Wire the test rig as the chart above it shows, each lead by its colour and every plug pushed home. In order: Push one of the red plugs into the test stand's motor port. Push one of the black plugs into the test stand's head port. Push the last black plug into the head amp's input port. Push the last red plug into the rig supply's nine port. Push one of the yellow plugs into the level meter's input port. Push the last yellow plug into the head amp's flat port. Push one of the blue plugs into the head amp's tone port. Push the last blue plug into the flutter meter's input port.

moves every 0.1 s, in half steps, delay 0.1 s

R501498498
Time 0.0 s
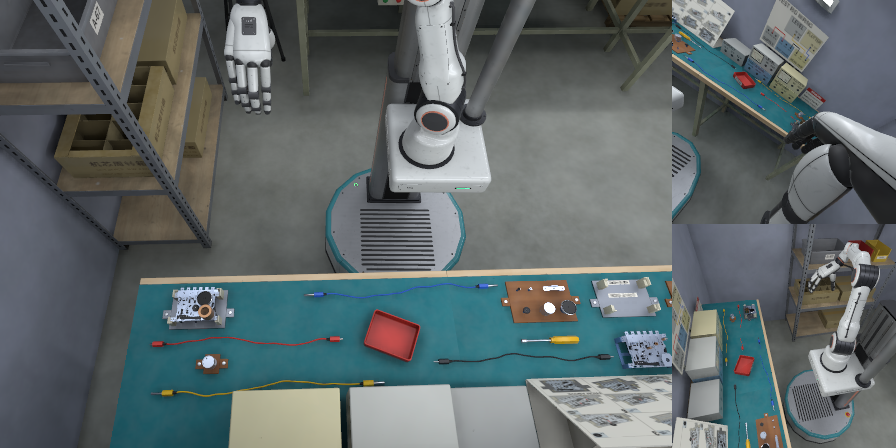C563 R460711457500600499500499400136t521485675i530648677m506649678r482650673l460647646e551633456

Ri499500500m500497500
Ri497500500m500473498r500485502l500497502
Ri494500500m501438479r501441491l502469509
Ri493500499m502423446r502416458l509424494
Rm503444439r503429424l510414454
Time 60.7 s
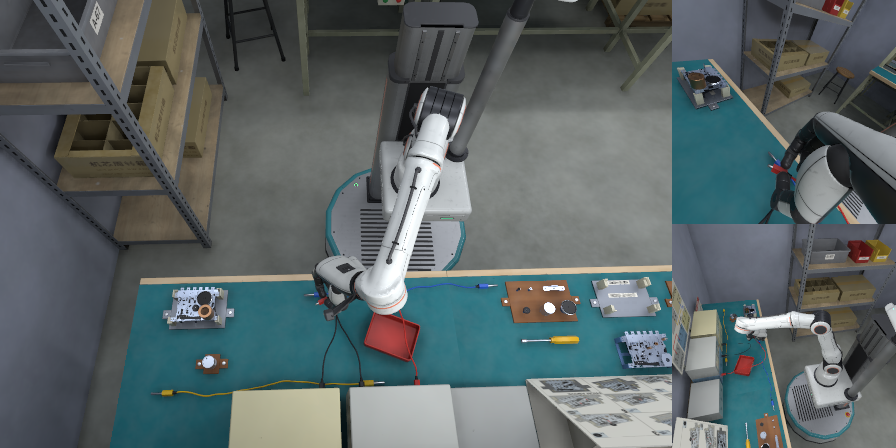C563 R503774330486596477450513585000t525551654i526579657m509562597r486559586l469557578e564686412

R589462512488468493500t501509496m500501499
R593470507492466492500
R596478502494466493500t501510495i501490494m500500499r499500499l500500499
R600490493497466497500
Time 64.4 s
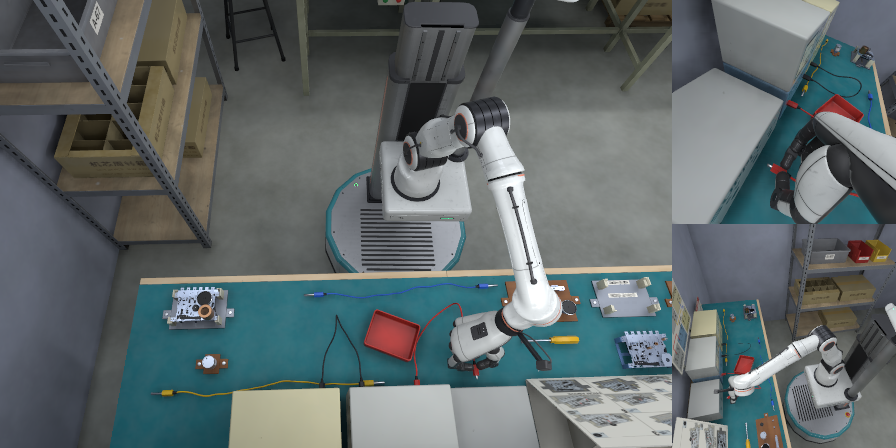C563 R598787288525594475403524493000t525552655i526578657m510564589r485561579l468560572e587688407

R498498478t503514493i502488493
R499498488498500499500t503512494i502490494
R500496492t503511495i502491495r500500499
R498496494t502509496i501492496
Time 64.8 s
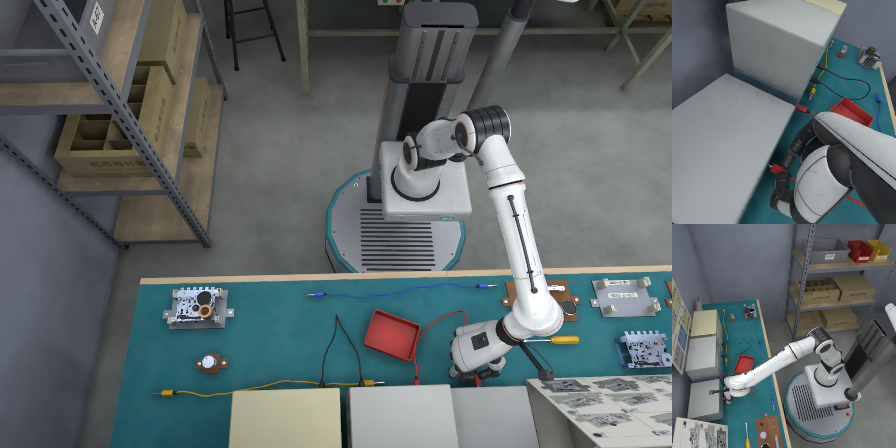C563 R598787283526593474403525492000t525552655i526578657m510564589r485561579l468560572e587690403

R499498496498500501500t503511495i502491495
Rt503513494i502489494
Rt503514493i502487493
Rt503516491i503486491l501499501
Rt504519490i504483489
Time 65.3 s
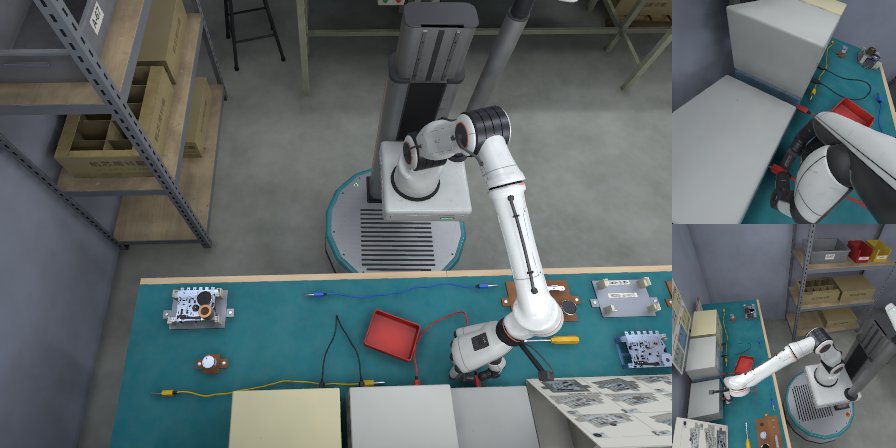C563 R598787283525593473403524492000t525552655i526578657m510564589r486561579l468559572e588690403

R499498496
R500496492l501500500
R499496488
R500496484
R500496479
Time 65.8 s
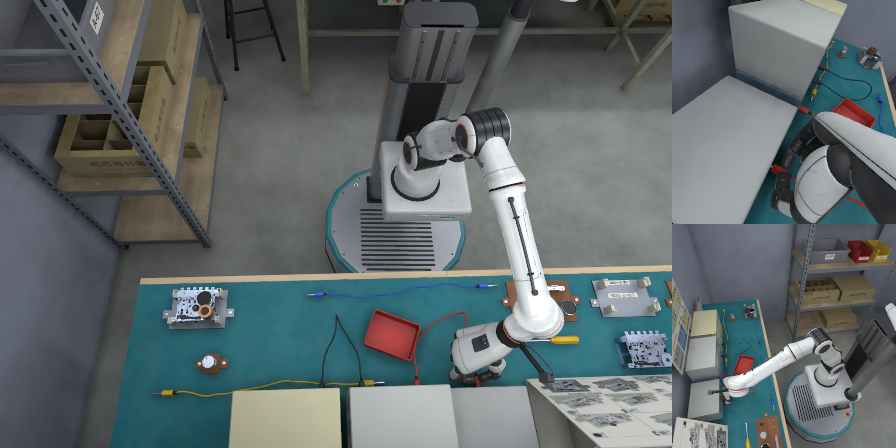C563 R598787282525593473403524492000t524552655i526578657m510564589r486561579l469559572e588691402

R499496482
R499496482t504518491
R499498482
hold
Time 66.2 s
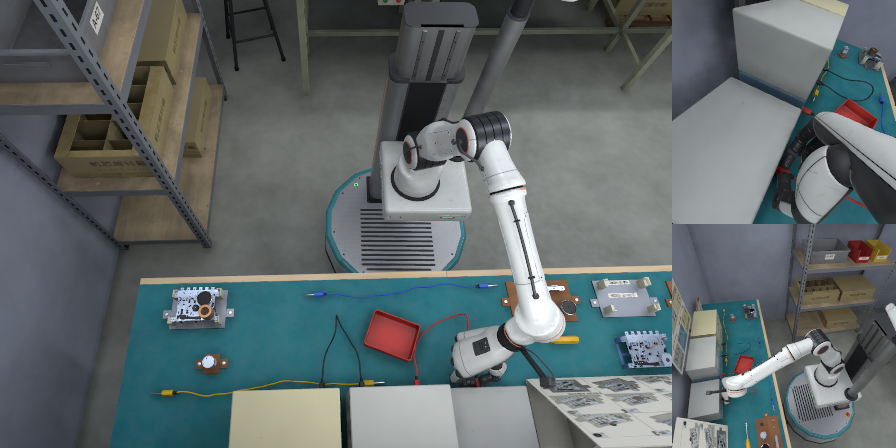C563 R598787280525593473403524493000t522552654i526578657m510564589r486561579l469559572e588692400

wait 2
R500498492t503509496i502491495
R499496496t501500500i500499500
R499496502t500499500i500501500
R499494513t500498500i500502500
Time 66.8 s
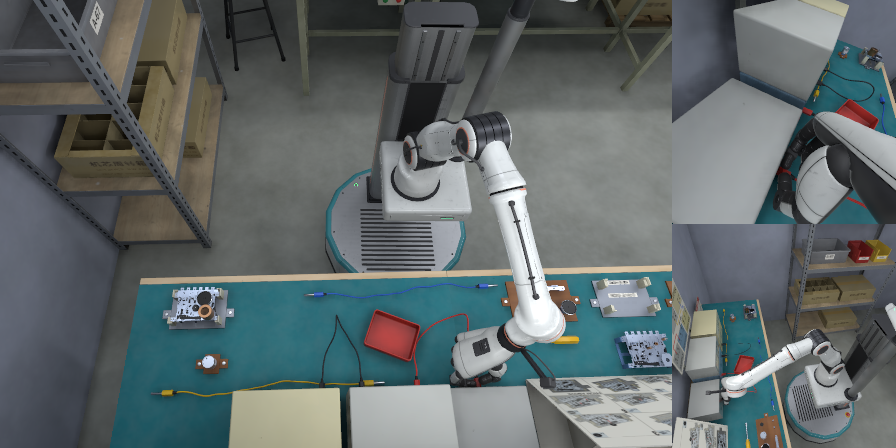C563 R598787279525593473403524492000t521552654i526578657m510564589r486561579l469559572e588692400

R499482534t500498500i500503500
R496466553t500497500i500503500
R495454570t501492500i498510499m500498506r500498505l501498505
R496456576t502494500i499508499m500497510
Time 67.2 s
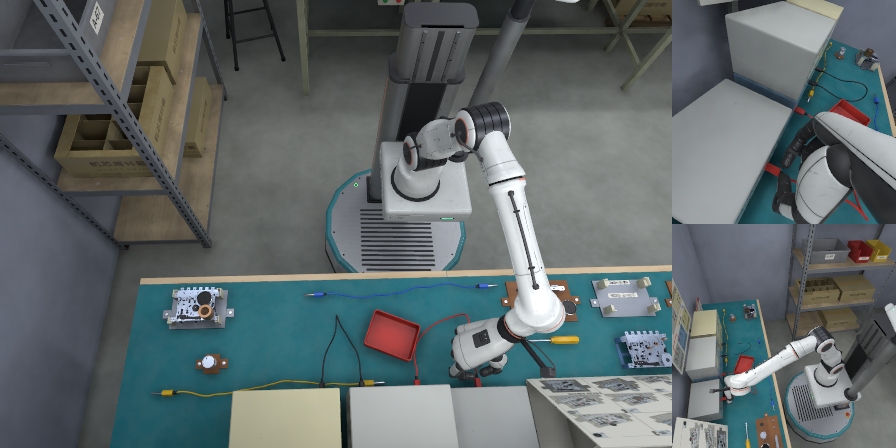C563 R598783286526593473403524492002t521549655i526582657m510564589r486561579l469559572e587688407

R498466561m499498512r500497509l501497508
R498480538t502500500i500501500m499500509r500499505l500499505
R499492519m499500506l500500504
Rr500500503l501500502
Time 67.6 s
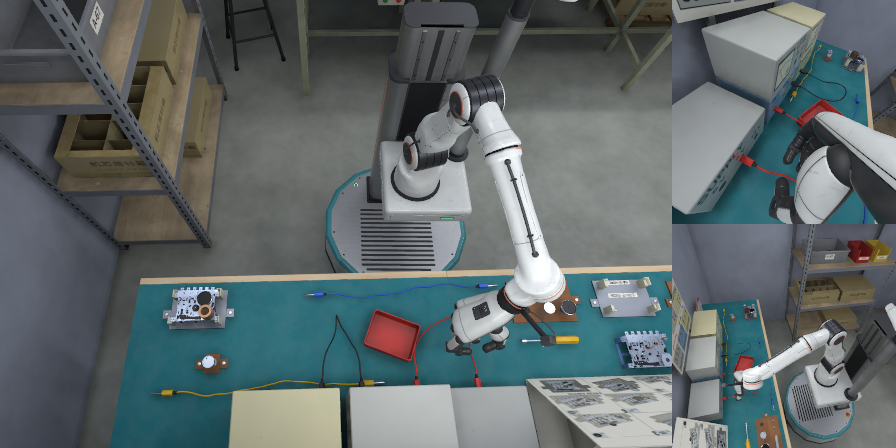C563 R597776297526593472403524492011t523543654i525589656m509561600r486558586l469556579e584683419

Rm500500503l501500502
Rr500500503l501500502
R497498505r500500503l501500502
R498498521
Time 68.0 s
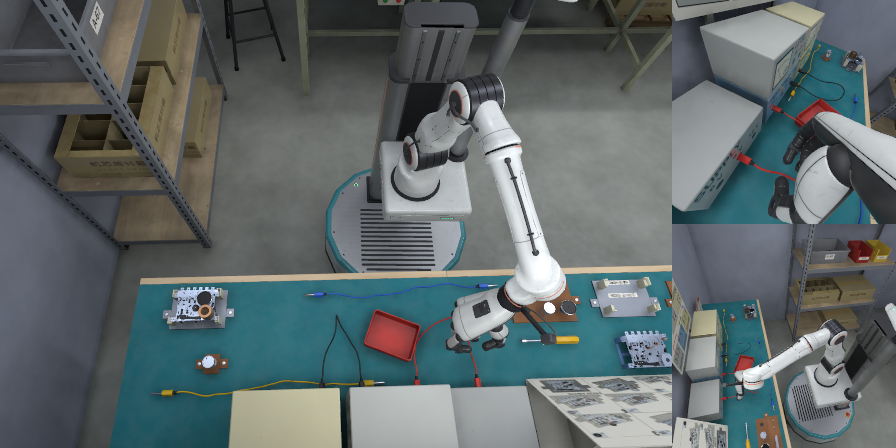C563 R597776299525593473403524492010t524544654i525590656m509561605r486558590l469556582e584682419

R498498538r500499502l501499502
R497498547
R496498545
R497498528
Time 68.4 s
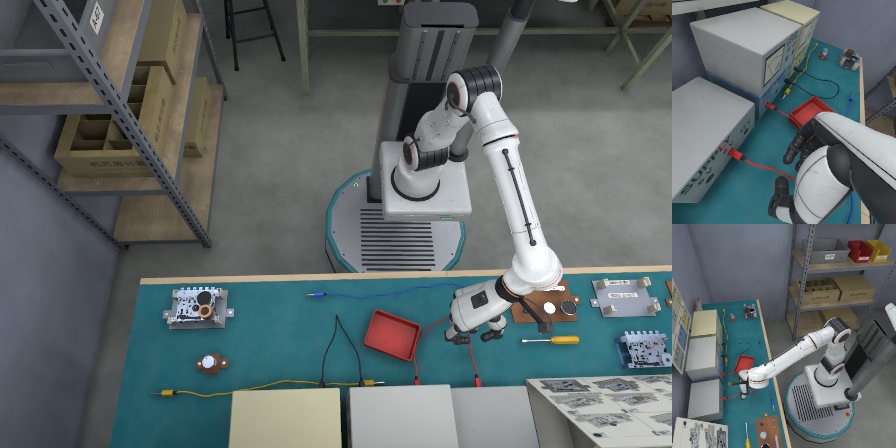C563 R597776304526593473403524492010t524544654i525590656m509561605r486557593l470555584e583681425

hold
hold
hold
hold
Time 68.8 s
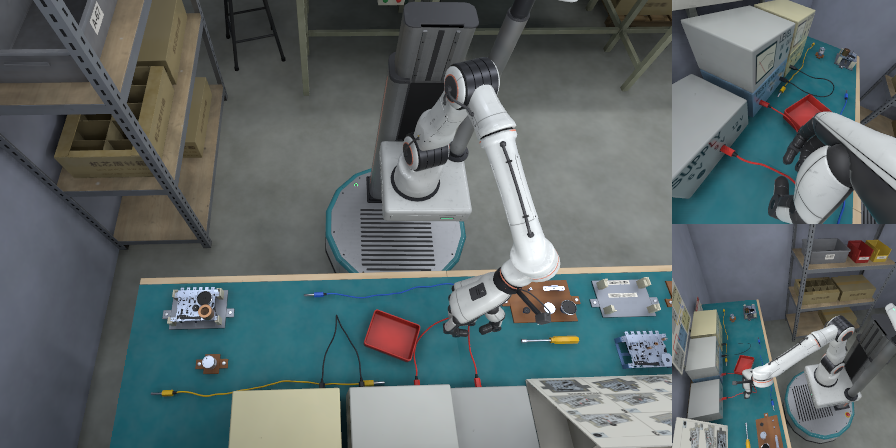C563 R597776309525593473403524492010t524544654i525590656m509561605r486557593l470555585e582680428

B501496500
B502489500
B504481500
B506473500
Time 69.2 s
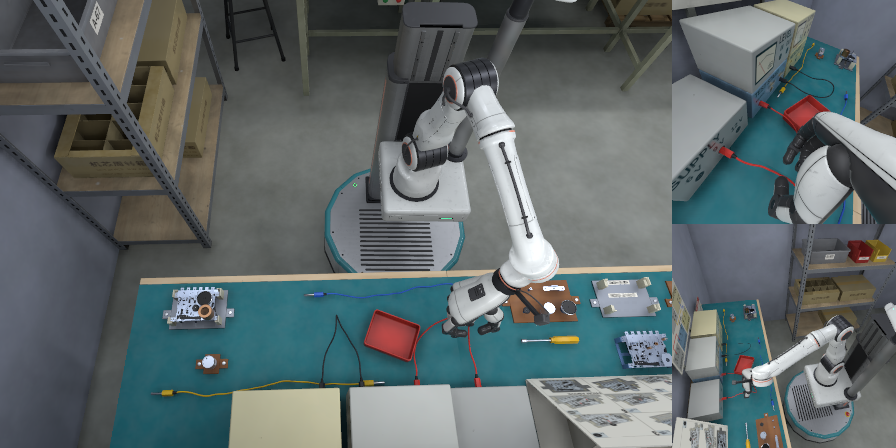C563 R595776308525593473403524492010t524544654i525590656m509561605r486557593l470555585e580680428

B507466500
B509459501
B510453501
B511448500
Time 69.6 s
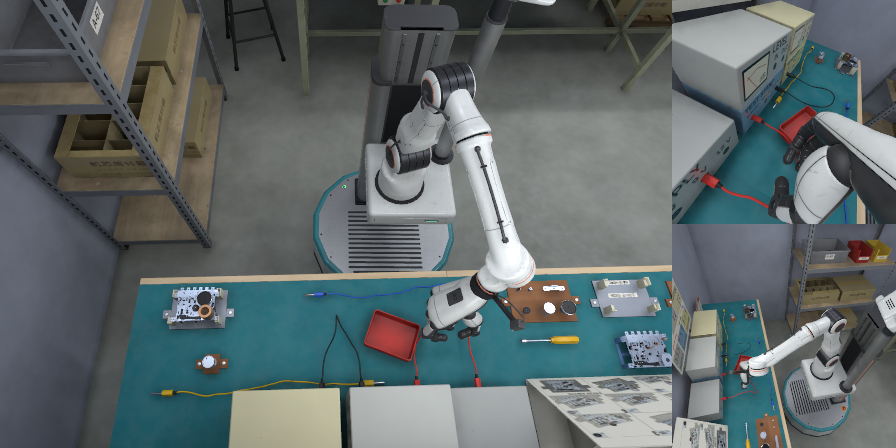C563 R580776306525593473403524492010t524544654i525590656m509561605r486557593l470555585e566680425

B512443500
B513438501
B513436501
B514434500
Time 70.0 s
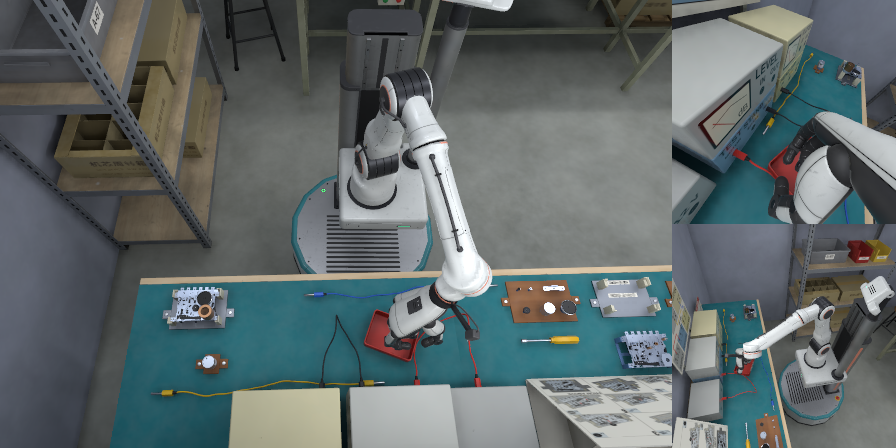C563 R555776300525593473403524492010t524544654i525590656m509561605r486557593l470555585e541680419

B514433500
B514432501
B514432501
B514433500
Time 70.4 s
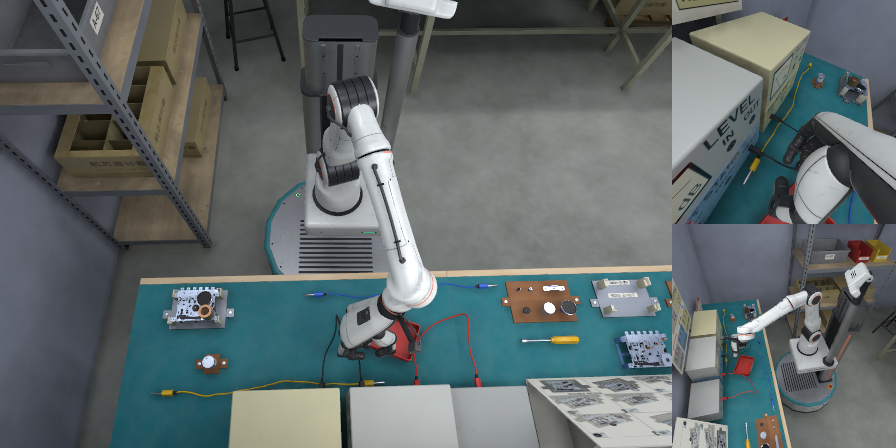C563 R526776294526593473403524492010t524544654i525590656m509561605r486557593l470555585e511680413

B514436500
B513439501
B512442501
B511449500
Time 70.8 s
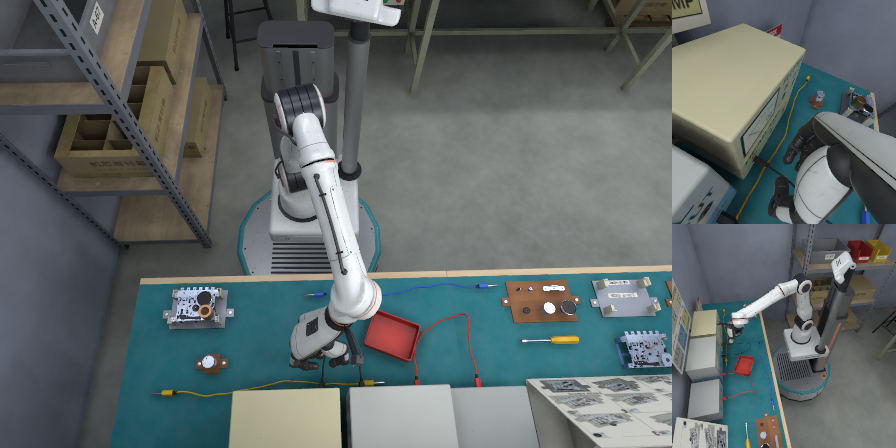C563 R498776288526593473403524491010t524544654i525590656m509561605r486557593l470555585e482680407

B510453500
B509459500
B507467500
B506473500
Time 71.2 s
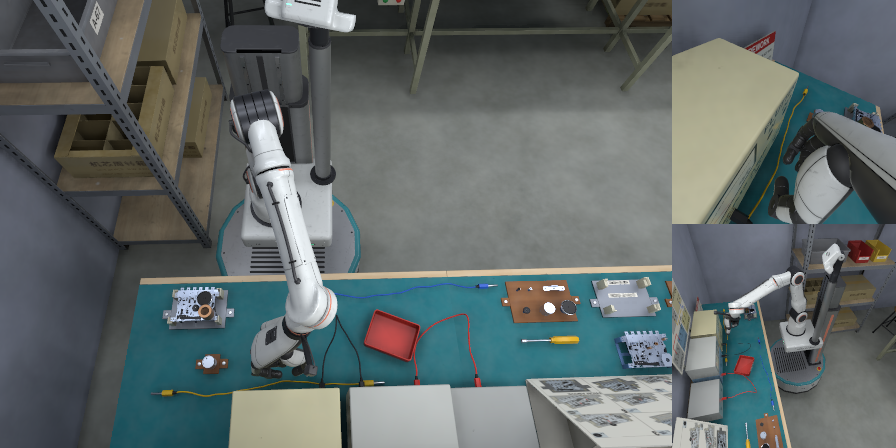C563 R477776284526593473403524491010t524544654i525590656m509561605r486557593l470555585e462680403

B504480500
B502489500
hold
hold
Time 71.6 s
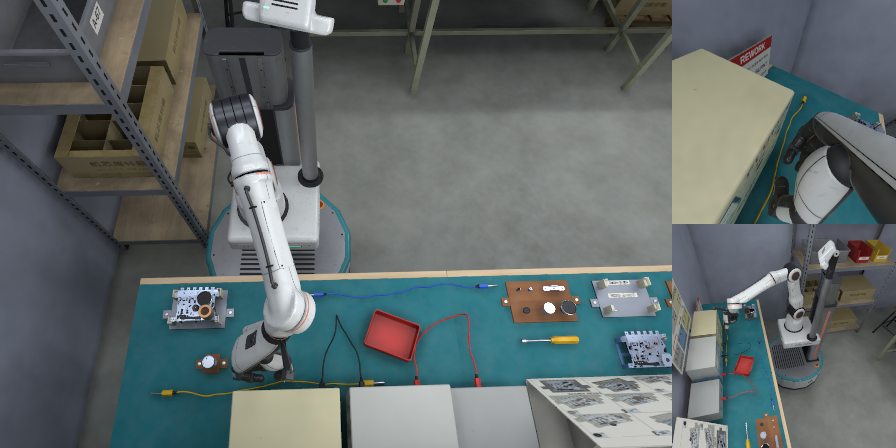C563 R468776282526593474403525491010t524544654i525590656m509561605r486557593l470555585e453680401

hold
hold
R488496518500508500500
R477494535502516501500
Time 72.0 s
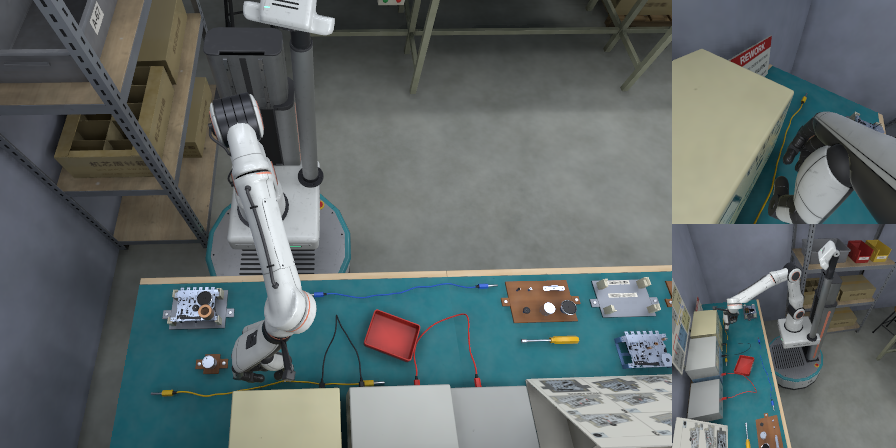C563 R468776282526593473403524491010t524544654i525590656m509561605r486557593l470555585e453680401

R467490553505524503500
R459490561505530503500
R454490558505532503500
R451492555505534505500
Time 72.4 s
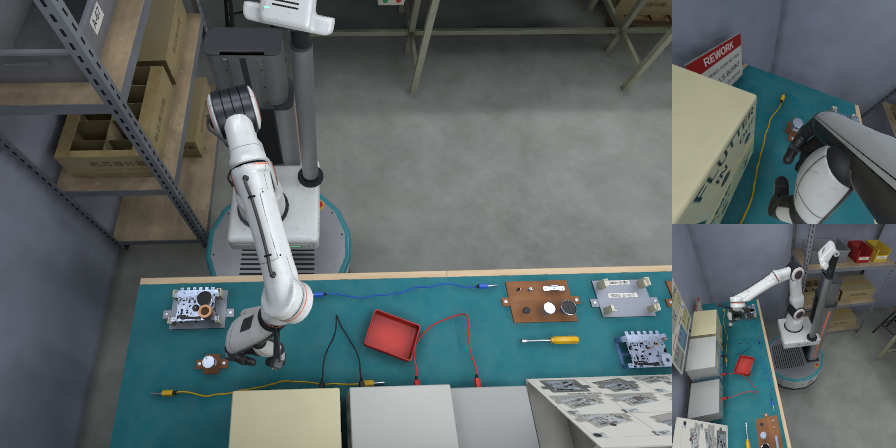C563 R461775292520594471403523509010t524544654i525590656m509561605r486557593l470555585e451679407

R445492550505534505500
R438494546505534505500
R423494538505534505500
R414498526505534505500
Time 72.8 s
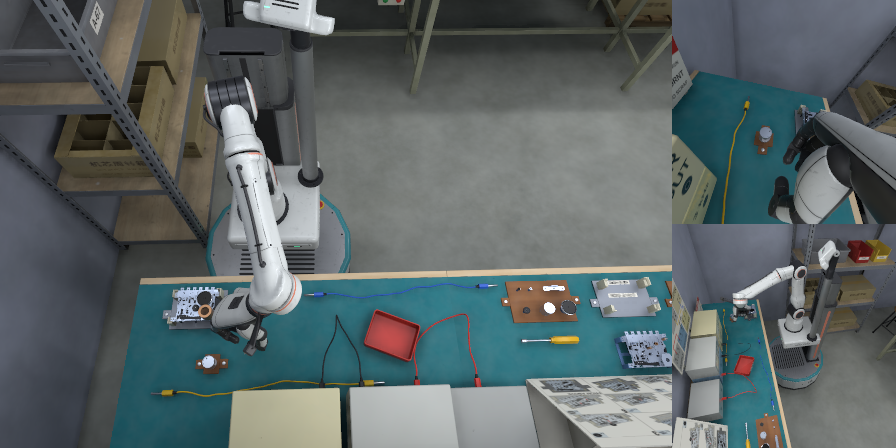C563 R449773303510595470408520533010t524544654i525590656m509561605r486557593l470555585e449678412

R413502501505534505500
R413508478505536505500
R425514461505536505500
R439518452504534505500
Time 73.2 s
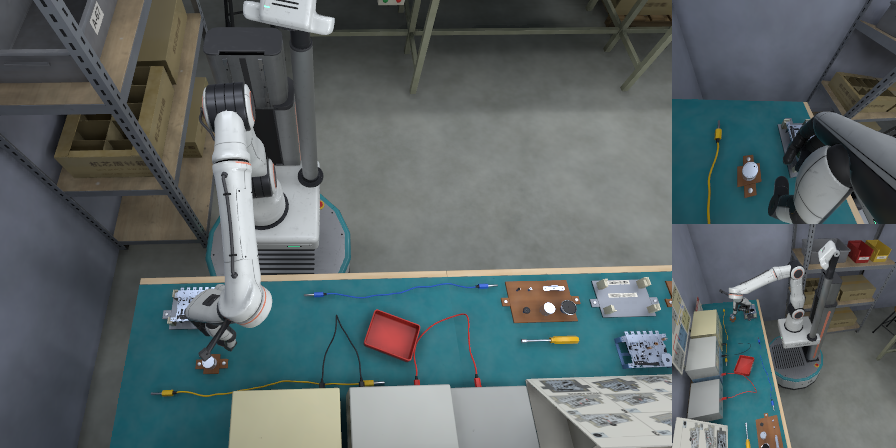C563 R430773304500596472419517556010t524544654i525590656m509561605r486557593l470555585e448679406

R451518449502534508500
R458518447502534508500
R463522442502532506500
R464524437501532504500
